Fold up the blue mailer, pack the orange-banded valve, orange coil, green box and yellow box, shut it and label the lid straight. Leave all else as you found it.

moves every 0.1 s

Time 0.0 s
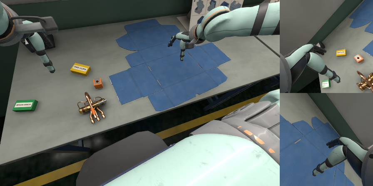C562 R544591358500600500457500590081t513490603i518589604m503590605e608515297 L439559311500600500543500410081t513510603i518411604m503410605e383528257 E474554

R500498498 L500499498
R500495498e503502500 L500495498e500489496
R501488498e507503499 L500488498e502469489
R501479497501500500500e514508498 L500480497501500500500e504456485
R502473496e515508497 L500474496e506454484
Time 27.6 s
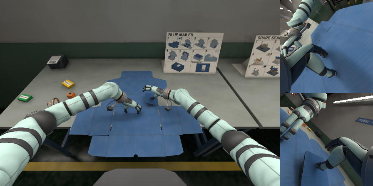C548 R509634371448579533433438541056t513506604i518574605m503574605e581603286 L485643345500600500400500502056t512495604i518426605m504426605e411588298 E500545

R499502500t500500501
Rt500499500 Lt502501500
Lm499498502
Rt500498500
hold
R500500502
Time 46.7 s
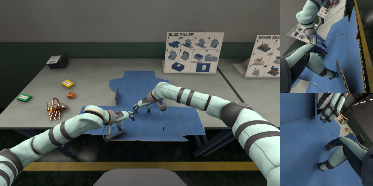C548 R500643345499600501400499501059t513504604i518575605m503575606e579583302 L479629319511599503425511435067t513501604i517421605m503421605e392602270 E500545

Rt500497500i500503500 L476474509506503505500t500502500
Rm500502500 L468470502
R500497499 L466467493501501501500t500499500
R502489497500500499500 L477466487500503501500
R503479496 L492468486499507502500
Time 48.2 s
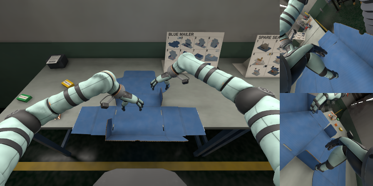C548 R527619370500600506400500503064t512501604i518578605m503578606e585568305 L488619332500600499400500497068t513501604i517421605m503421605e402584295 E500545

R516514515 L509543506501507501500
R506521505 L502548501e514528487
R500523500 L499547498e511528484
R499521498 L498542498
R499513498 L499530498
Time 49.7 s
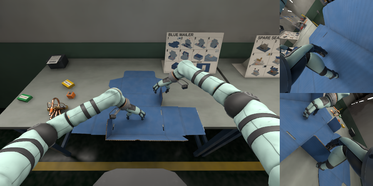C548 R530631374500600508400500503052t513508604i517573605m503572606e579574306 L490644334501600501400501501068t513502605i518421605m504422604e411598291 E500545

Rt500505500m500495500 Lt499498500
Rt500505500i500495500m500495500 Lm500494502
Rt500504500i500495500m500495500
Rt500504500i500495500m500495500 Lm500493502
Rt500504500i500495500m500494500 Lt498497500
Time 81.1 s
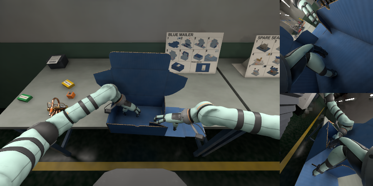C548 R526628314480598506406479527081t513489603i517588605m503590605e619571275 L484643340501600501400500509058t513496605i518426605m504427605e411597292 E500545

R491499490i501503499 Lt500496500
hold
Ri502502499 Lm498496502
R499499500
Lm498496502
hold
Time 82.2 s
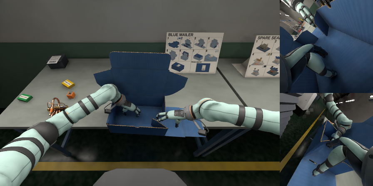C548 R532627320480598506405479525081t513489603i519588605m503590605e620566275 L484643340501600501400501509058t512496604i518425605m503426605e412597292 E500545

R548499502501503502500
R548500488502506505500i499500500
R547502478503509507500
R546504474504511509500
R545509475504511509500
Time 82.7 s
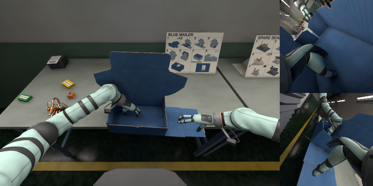C548 R558628314471595513412468535081t513489603i518590604m503590605e630561250 L484643340501600501400501509057t512496604i517426605m503426605e411597292 E500545

R545513477504511509500e502520437 Lt501496500
R546516479505511509500e494533434
R547519480505510508500e485541437
R547520480505510508500e477544444 Lm499494502
R545521480505510508500e471544454 Li501501500
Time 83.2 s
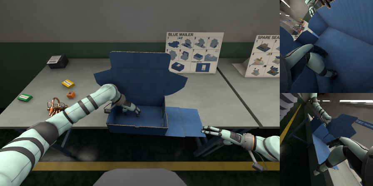C548 R583636302459587529427450547081t513489603i518590604m503590605e625578217 L484643340501600501400501509057t512496604i517426605m503426605e411597292 E500545

R538527483504509507500e467546470
R527535488503507505500e466547485
R507541497501504503500e465547500
R490542505e469541510 Li500499500
R478527513
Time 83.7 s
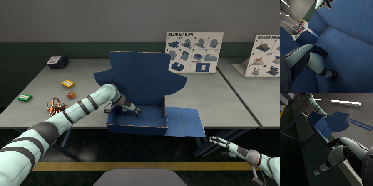C548 R593655298455581538437441551081t513489603i518590604m503590605e607602212 L484643340501600501400501509057t512496604i518426605m503426605e411597292 E500545

R474506517 Lt502495501i499499500
R479482515499497498500
R485465512498494498500
R490456513498491498500m501500500
R492452518498489498500m501500501 Lm500493502
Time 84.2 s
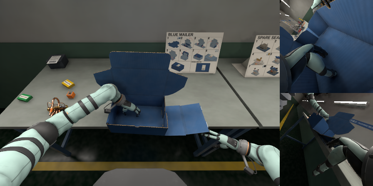C548 R584645306455583532431445547081t513489603i518590604m503589605e611599216 L484643340501600501400501509057t512495605i517425605m503426605e411597292 E500545

R490454525498489498500
R487458531499490498500
R483460533499490497500 Lt502496500
R480462533499490497500e514481545
R474463530499489497500
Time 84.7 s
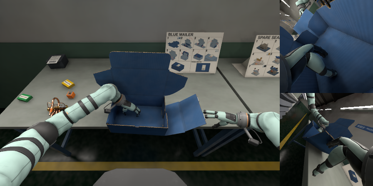C548 R576622321454586521420450533081t513489603i518590604m504589606e622588235 L484643340501600501400501509057t513495605i517425605m504426605e411597292 E500545

R468465526499489497500m500501499 Lm499493502
R462468519499488497500
R457471512499488497500m500502499
R453477510499487497500
R451483510499488497500
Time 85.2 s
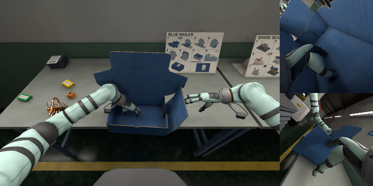C548 R555606330456590508412456515081t513489603i518589604m504590605e621583259 L484643340501600501400501509057t513496605i517425605m504426605e411597292 E500545

R451489508500492497500
R453495506500495497500m500499500
R456505504500498497500 Lm498493502
R459514503500500497500
R465524503500500496500m499501500
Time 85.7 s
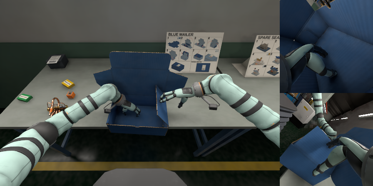C548 R530607332462592503408462507081t513489603i518589604m504587605e611586275 L484643340501600501400501509057t513495605i517425605m504426605e411597292 E500545

R472531503500500496500m499503500
R482533501500500495500
R491532500500500494500m500503500
R498528499500501493500 Lm498493501
R502522497500501492500
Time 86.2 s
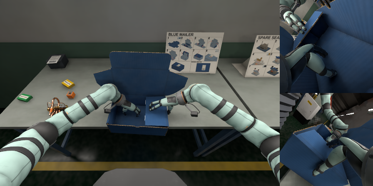C548 R522624333471596503404471507081t513489603i518590604m503591605e604592278 L484643340501600501400501509057t513495605i517425605m504425605e411597292 E500545

R503512498 Lt501497500
Ri500499500
R501500500m500499500
hold
Rm500498501 Li501501500
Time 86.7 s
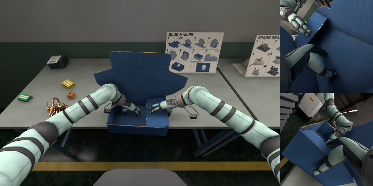C548 R523628332475597503403475508081t513489603i517589604m503591605e604592278 L484643340501600501400501509057t513495604i517425605m503425605e412597292 E500545

R500500500500500499500t500503501i500495502
R500500500499500496500t500505501m500499500
R500501501499500493500 Lt501498501m498494502
R501501501499500492500t500505501i500499501
R501501500499500492500t500506500
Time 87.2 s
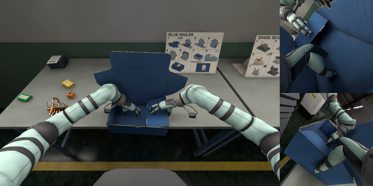C548 R523628332484599502402484508081t513494604i518587605m503590605e604590280 L484643340501600501400501509057t513495605i518426605m503425605e412597292 E500545

R501501500499500492500t500506500
R501501501500500492500 Lt502498500m499494502
R501501501500500491500t500505500i501500500
R501501501499500492500t500505500
R501502501t500506500
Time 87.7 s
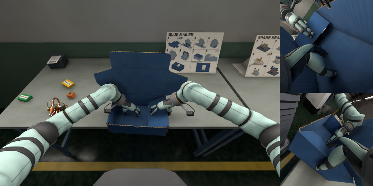C548 R524629332499600501400499508073t513502604i518587605m503590605e603586285 L484643340501600501400501509057t513495605i518426605m503426605e412597292 E500545

R502503501t500507500
R503504501t500508500
R503504501t500511500
R503504500t500511500
R503503500500500500500t500510499i499496501m500497500 Lt501498500
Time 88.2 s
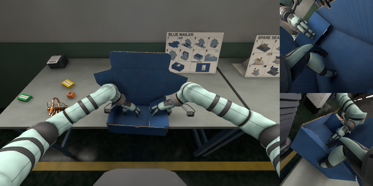C548 R526631332499600501400499508063t513512605i518587605m503590605e603587284 L484643340501600501400501509057t513495605i518426605m504426605e411597292 E500545

R502504501i499494502m500497501
R501504501t501509499i499492502m500495501
R501503501t501509499i499493502
R500503501500500499500t501510499m500497500
R500503501500500498500t500510498i500493501m500497500
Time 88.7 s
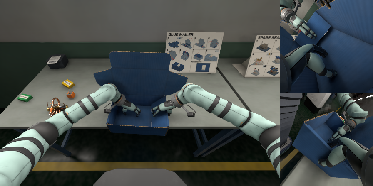C548 R527633332500600501400500508054t513517604i518582606m503585606e603587284 L484643340501600501400501509057t513496604i518426605m503426605e411597292 E500545

R499503500500500498500t500510498i500493501
R499503500500500498500t500511498i500494501m500498500
R498503501500500498500t501512498i499494501m500498500
R498502501t501513497i499494500m500498500 Lm498493501
R498501501499500499500t501514497i500494500m500497500
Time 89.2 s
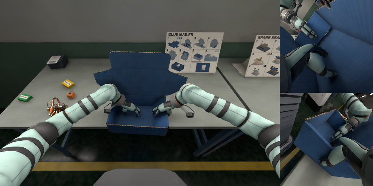C548 R527634332503600501400503508047t513520604i518577607m503582606e602587285 L484643340501600501400501509057t513496604i518426605m503426605e411597292 E500545

Rt501516496i500494500
R498501501500500500500t501516496i500493500m500497500
Rt501518495i500493500m500497500 Lt502497501i499500500m499492502
Rt501519495i500492500m500497500 Li499499500
Rt501520495i500492500m500497500
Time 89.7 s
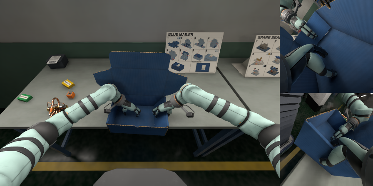C548 R527634333504600501400504508041t513522604i518573607m503578606e602587285 L484643340501600501400501509057t512496605i518426605m503426605e411597292 E500545

R498500500t502521494i499492500m500497500
R498500500i499492500 Lt502497500
R498501500500500500500t502522492i500491499m500496499
R498500500t502523491i500490498m500495499 Lm499491502
R498500500t502523491i500490498m500495499
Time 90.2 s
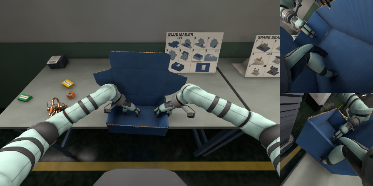C548 R528634332504600501400504509029t513527603i518566606m503572605e603587284 L484643340501600501400501509058t513496605i517425605m503427605e411597292 E500545

R498500500499500500500t503527490i500488497m500492499 Lt502496500
R498499500t503527489i500489497 Lm499490501
R498499500500500499500t503527489i500487497m500494499
R498500500t503527488i499485497
R499500500 Li500501500
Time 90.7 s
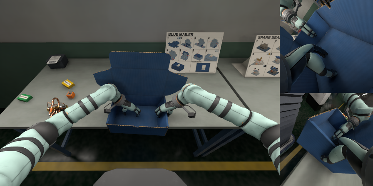C548 R529634332505600501401505509022t513531603i518565605m503567604e604586284 L484643340501600501400501509058t513496604i517425605m504426605e411597292 E500545

R500500500
Ri500483496 Lm498491502
Rm500496499 Li501502500
hold
hold
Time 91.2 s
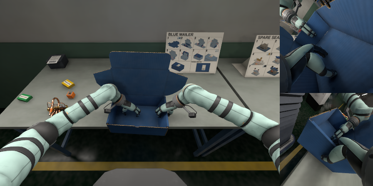C548 R530634332505600500401505509020t513533603i518565605m503567604e604586284 L484643340501600501400501509057t513495604i518426605m504426605e411597292 E500545

R499500500500499504500
R499500500501499508500
R500499500501500510500 Lt502497501i499500500
R500499500500500510500
R499499500501500510500
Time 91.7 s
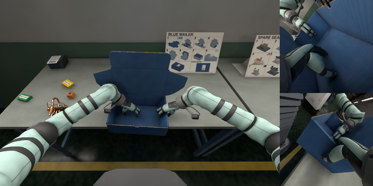C548 R530634332492600501401492508019t513534603i518565605m503566604e606589279 L484643340501600501400501509057t513496605i518426605m504426605e411597292 E500545

R499499501501500509500
Rt503522489
R498499500500500500500 Lt501497500
R498499500500500498500
hold
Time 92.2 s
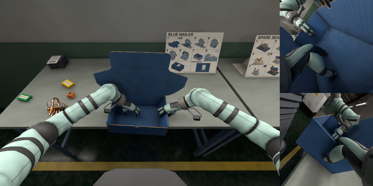C548 R531634332487599502401486509018t513535603i518565605m503566604e607590277 L484643340501600501400500509057t513495605i517426605m503426605e411597292 E500545

hold
R497499501499500497500t502516493i499488498
R495499501499500492500t501506498i500496500m500499500
R495499501499500490500t500499500i500501500m500501500
R495500501499500490500i500502500m500502500
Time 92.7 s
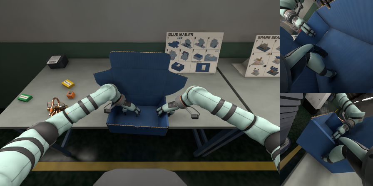C548 R530634332496600501400496509021t513532604i518565605m503566604e605588281 L484643340501600501400501509057t513495605i517426605m503426605e411597292 E500545

R495501501499500490500t500500499i500503500m500503500
R496500501499500491500t500500499i500503500m500503500
Rt500500499i500502500m500503500
R499499501500500498500t500502499
Rm500502500
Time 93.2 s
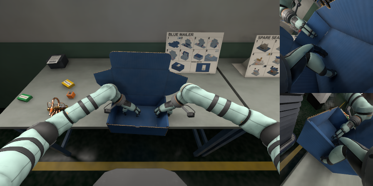C548 R529634332509600500401509509030t512528604i518570605m503571604e603585285 L484643340501600501400501509057t513495604i517426605m503425605e411597292 E500545

Rm500501500 Lt502498500
Rt500504499m500500501
Rm500498500 Lm499491502
R499500500t500505499m500497500 Lt502499501
Ri500499500
R499499500t500506498m500497500
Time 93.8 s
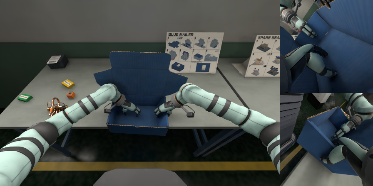C548 R529634332509600500401509509030t512528604i518570605m503570604e603585285 L484643340501600501400501509057t513495605i517426605m504426605e411597292 E500545

hold
Rt501507498i500498500m500497500
hold
Rt501496501i500494500m500500501 Lt501499500
Rt501500500i500496500m500499501
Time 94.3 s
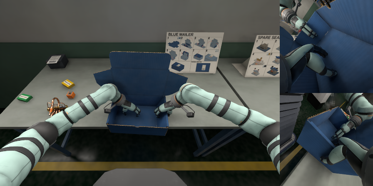C548 R529634332509600500401509509030t512526604i518568605m503569605e603585285 L484643340501600501400501509057t513495605i517426605m504426605e411597292 E500545

R500499500t502513496i499489499m501494500
R501500500t503526488i499484497m501490498 Lm498491501
R502500500t504529486i499482496m500490497
R501499500t504528486i500483496m500491498
Lt501499499
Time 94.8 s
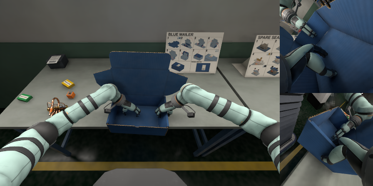C548 R530634332509600500401509509020t513531603i517563605m503564604e603585285 L484643340501600501400501509057t513495605i517426605m504426605e411597292 E500545

hold
hold
Lt501499500
hold
Lt501499501
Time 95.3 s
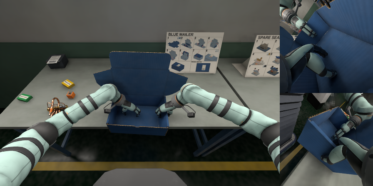C548 R530634332509600500401509509018t513531603i518562605m504563604e604585285 L484643340501600501400501509057t513496604i517426605m504425605e411597291 E500545

R499499500500499501500 Li501499501
R500499500500499506500
R500498500501500510500 Li501499500
R500498500501500511500
R500498500501500512500
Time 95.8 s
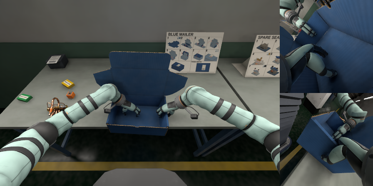C548 R530634332494600501401494508015t513533602i518560605m504561604e605588281 L484643340501600501400501509058t513496604i518426605m503425605e411597292 E500545

R499498500501500512500t503524488 Li500499500
R499498500501500509500
R498498500500500503500
R497497500500500499500
Rt503521489
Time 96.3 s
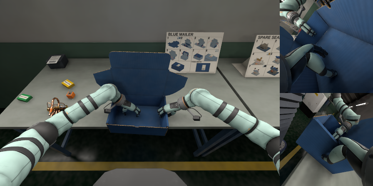C548 R530634332486599502401486508013t513535602i518560605m504561604e606590277 L484643340501600501400501509058t513496604i518425605m503425605e411597292 E500545

Li499500500
hold
Lm499492502
R497498501500500498500t501513494i500492498m500497499 Li500501500
R495498501499500495500t500502499i500499500m500499500
R494498500499500492500t500499500i500501500m500501500 Lt500498501
R495498501499500490500t500499500i500502500m500502500
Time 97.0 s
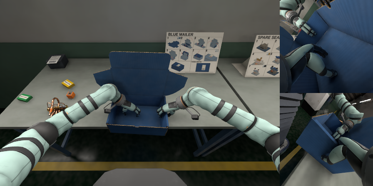C548 R530634332493600501401493509016t512531603i518560605m504560604e606588280 L484643340501600501400501509058t513496605i518426605m503426605e411597292 E500545

R495499501499500490500t500500499i500503500m500503500
R495499501499500490500t500500499i500504500m500504500 Lt500501500m499494501
R496499501499500491500i500502500m500502500 Lt500496500i500503500m500501500
Ri500499500m500499500 Lt500490500i500507500m500504500
Rt500503499i500497500m500497500 Lt501484499i500511500m500506500
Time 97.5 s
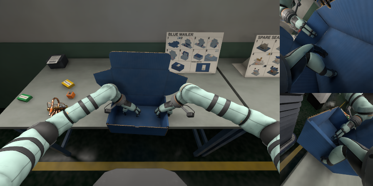C548 R529634332509600500401509509023t512527603i518563605m504564604e603585286 L484643340500600501400500509057t513496605i518427605m503426605e411597292 E500545

Rt501504499i500496500m500496500 Lt500485499i500509500m500505500
Lt500487499i500508500
Rt500494502i500498501m500498501 Lt500492500i500504500m500502500
Ri500497501m500497501 Lt500495500i500503500m500499500
R500499500i500496500m500496500 Lt500497500i500502500
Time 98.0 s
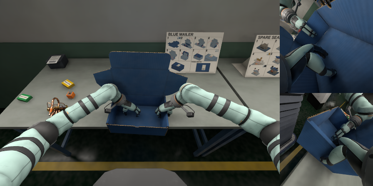C548 R529634332509600500401509509022t512524604i518559606m504560605e603585286 L484643340500600500400500509052t513493605i518427605m503429605e411597292 E500545

Ri500494500m500495500 Lt500498500i500501500
R501499500i500494500m500495500 Lt500499500i500501500m500499500
Rt501503499i500498499m500499500 Lt500501500i500501500
Rt501513496i499492497m500497498
Rt503523492i499485494m500494497 Li500501500m500499500
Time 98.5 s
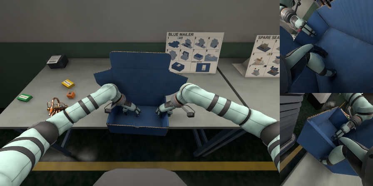C548 R529634332509600500401509509018t513525604i518556605m504557605e603585285 L484643340500600500400500509053t513492604i518427605m503428604e412597292 E500545

Rt503528487i499480492m500490496 Li500500501m500498501
R501499500t503525488i499480492 Lt500502501
Rt503524489i499480492m500490496
Rt503523490i499484494 Lt500502500
Rt503523489m500494498 Li500499500
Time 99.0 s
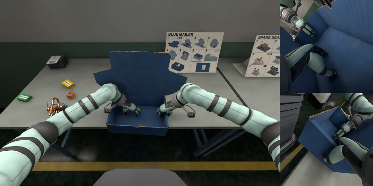C548 R530635332509600500401509509004t513533602i518549603m503550603e603584285 L484643340500600500400500509053t513493605i518428606m503427605e411597292 E500545

Rt503523489i499485494m500494499 L499499500500500500500
L499499500
Rt503525488i498483493m501493498
hold
hold
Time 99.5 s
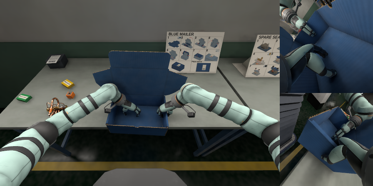C548 R530634331509600500401509509004t512533603i514549604m504550604e604584284 L484643339501600500400501509055t513494604i518427606m503426605e411597291 E500545

Rm500492496 L500498499
hold
hold
hold
R501501499501500508500
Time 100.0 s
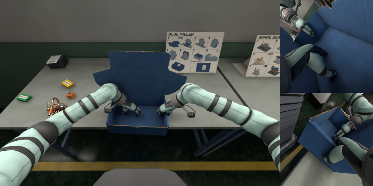C548 R530634331509600500401509509004t511533603i514549604m503550604e604584284 L484643339500600500400500509056t513494604i518427606m503426605e411596291 E500545

R502503499502500515500t505522490i503485494m501493497 Lt500501500
R503505498502500517500t504519491i503486494m501494497 Lt500502500i500498500m500499500
R503507498501500515500t504517492i502487495 Lt500503500m500498500
R501510499501500509500t503515493i500488495m500494497 Li500498500
R500513498t503513495
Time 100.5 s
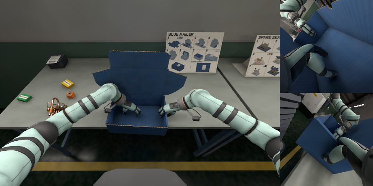C548 R530635332483598503402483508004t512534602i517550605m504551604e606591276 L484643339500600500400500509059t513497604i518425606m503424605e411597291 E500545

R500515498i500488496m500496499
R500517499i500489496 L499498500
R500517499 L499490500500500501500
R501517498 L498479500
Rt503514495i500490496 L499467500
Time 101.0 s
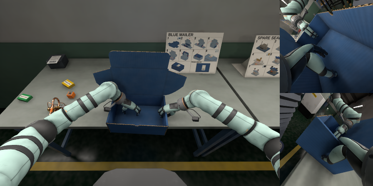C548 R530636333482598503402482508004t512533603i517549605m504551604e606592277 L484638340499600501400499509060t513497604i518425606m503424605e410595294 E500545

L500457501
L499453501
L495455500499500499500
L481466499499500496500
L467478497499499494500
